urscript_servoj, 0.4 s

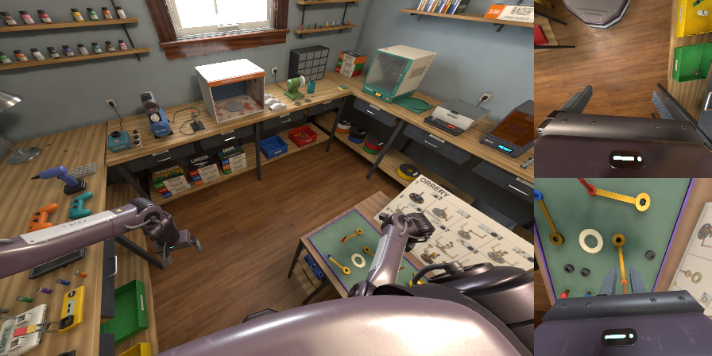R joints 6 5 55 81 43 -87 55, 265 -571 104, -1 0 -100, 45 -89 -1, 22. L joints 76 42 -113 87 -57 -9 134, 459 234 139, 0 0 -100, 0 100 0, 110. Torso joints 925. Base. Camera 132 -21 854, 64 -17 -75, -26 -97 0
servoj([0.0989, 0.0804, 0.9616, 1.4054, 0.7523, -1.5184, 0.9595]) # right
rq_move(203) # right
servoj([1.3244, 0.7363, -1.9759, 1.5213, -0.9888, -0.1569, 2.3468]) # left
rq_move(0) # left
set_torso([0.925])
set_base([0.000, 0.000, 0.0000])

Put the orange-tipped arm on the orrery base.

servoj([0.1571, 0.0378, 1.0288, 1.3191, 0.6905, -1.3876, 0.9305]) # right
servoj([1.3246, 0.7379, -1.9760, 1.5236, -0.9884, -0.1580, 2.3474]) # left
set_base([0.000, 0.000, 0.0001])
